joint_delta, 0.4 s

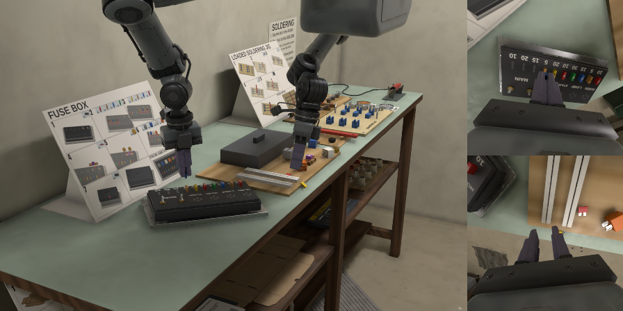R joints 40 44 -105 125 -41 -57 -55, 173 -105 78, 10 19 -98, 30 -94 -15, 27. L joints 80 31 -124 103 -49 -12 -65, 374 148 102, -4 -9 -100, -68 -73 9, 5. Torso joints 632. Base. Camera -436 1377 649, 45 -83 -33, -88 -48 1

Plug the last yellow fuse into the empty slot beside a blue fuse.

R441436562426259485829500 L487468479454493474477495 B500500500
